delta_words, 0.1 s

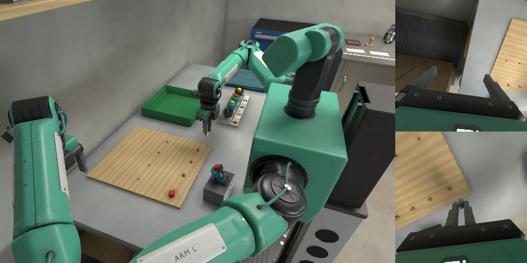R 56 647 875, 1 100 0, 63 0 78, 13. L -325 489 420, -1 100 0, 35 0 94, 110. Camera 767, 1 60 80, 100 -2 0

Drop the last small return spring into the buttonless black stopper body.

R right 21 away 52 close 6 L right 0
